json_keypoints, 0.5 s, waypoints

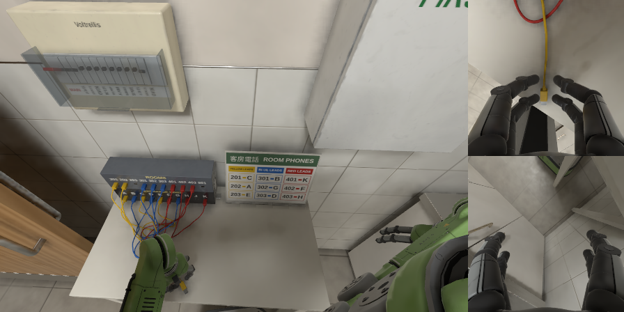R 241 -562 981, 0 0 -100, 77 64 0, 126, tips 18 -74 147, 18 74 147, -18 74 147, -18 -74 147. L 276 158 875, 0 0 -100, 52 -86 0, 21, tips 18 18 147, 18 -18 147, -18 -18 146, -18 19 147. Base. Camera 109 -10 1648, 66 -7 -75, -11 -99 0
{"right": {"points": [241.0, -561.8, 1100.6, 185.3, -608.4, 980.3, 297.5, -514.8, 980.9], "thumb": [18.4, -73.8, 146.7], "index": [18.4, 73.7, 146.7], "middle": [-18.4, 73.7, 146.7], "ring": [-18.4, -73.7, 146.7]}, "left": {"points": [275.8, 158.3, 994.8, 286.5, 140.6, 874.8, 265.5, 175.5, 874.7], "thumb": [18.4, 18.4, 146.6], "index": [18.4, -18.3, 146.6], "middle": [-18.4, -18.2, 146.3], "ring": [-18.4, 18.5, 146.7]}, "base": [0.0, 0.0, 0.000]}

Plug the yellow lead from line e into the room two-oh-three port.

{"right": {"points": [241.2, -561.7, 1100.7, 185.5, -608.3, 980.4, 297.7, -514.7, 980.9]}, "left": {"points": [275.7, 157.8, 977.0, 284.3, 143.6, 857.1, 267.8, 171.3, 857.0], "thumb": [18.4, 13.4, 146.6], "index": [18.4, -13.3, 146.6], "middle": [-18.4, -14.2, 146.3], "ring": [-18.4, 13.5, 146.7]}}
